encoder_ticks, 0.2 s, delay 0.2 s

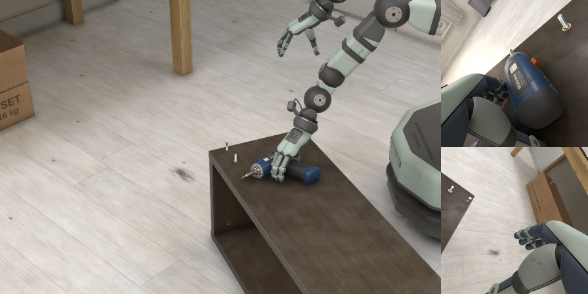R joints 136 -4 41 94 40 -6 7, 561 -12 537, 0 0 -100, 100 0 0, 81, tips 13 -10 103, 18 89 104, 3 90 105, -11 90 102. L joints 106 -10 -3 76 23 -5 47, 611 246 327, 0 0 -100, -72 -70 0, 75, tips 13 4 104, 18 -83 105, 3 -83 105, -10 -84 102. Torso joints 253. Camera 785 1824 1456, 0 -83 -56, -100 1 -1
3599,2000,2513,3115,2502,1977,2124,81,13,-10,103,18,89,104,3,90,105,-11,90,102,3254,1929,2010,2918,2315,1987,2586,75,13,4,104,18,-83,105,3,-83,105,-10,-84,102,253

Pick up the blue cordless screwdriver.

3598,2000,2513,3114,2502,1976,2124,81,13,-10,103,18,89,104,3,90,105,-11,90,102,3245,1929,2009,2910,2316,1988,2587,69,13,0,104,18,-79,105,3,-79,105,-10,-80,102,253
